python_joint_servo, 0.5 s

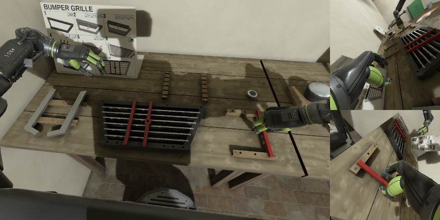R joints 89 79 -112 102 124 -49 -93, 400 -333 27, 21 -1 -98, -1 100 -1, 25, tips 15 27 124, 24 66 125, 6 67 125, -10 40 67, -22 39 60. L joints 69 50 -64 44 -44 88 88, 547 338 118, 6 -42 -91, -15 89 -42, 39, tips 15 -20 124, 24 -74 125, 7 -74 125, -10 -40 66, -22 -39 59. Torso joints 447. Base. Head 6 55. Camera 95 7 545, 57 6 -82, 11 -99 0
right.servo_j([1.559, 1.382, -1.959, 1.782, 2.172, -0.848, -1.617])
right.gripper.move(0.025)
right.move_thumb(0.015, 0.027, 0.124)
right.move_index(0.024, 0.066, 0.125)
right.move_middle(0.006, 0.067, 0.125)
right.move_ring(-0.010, 0.040, 0.067)
right.move_little(-0.022, 0.039, 0.060)
left.servo_j([1.198, 0.875, -1.110, 0.767, -0.774, 1.538, 1.530])
left.gripper.move(0.039)
left.move_thumb(0.015, -0.020, 0.124)
left.move_index(0.024, -0.074, 0.125)
left.move_middle(0.007, -0.074, 0.125)
left.move_ring(-0.010, -0.040, 0.066)
left.move_little(-0.022, -0.039, 0.059)
torso.move(0.447)
base.move(0.000, 0.000, 0.000)
head.move(0.106, 0.961)

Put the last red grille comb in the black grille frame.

right.gripper.move(0.009)
right.move_thumb(0.015, 0.034, 0.124)
right.move_index(0.024, 0.059, 0.125)
right.move_middle(0.006, 0.057, 0.125)
right.move_little(-0.021, 0.039, 0.059)
left.move_middle(0.007, -0.073, 0.125)
left.move_little(-0.021, -0.039, 0.059)
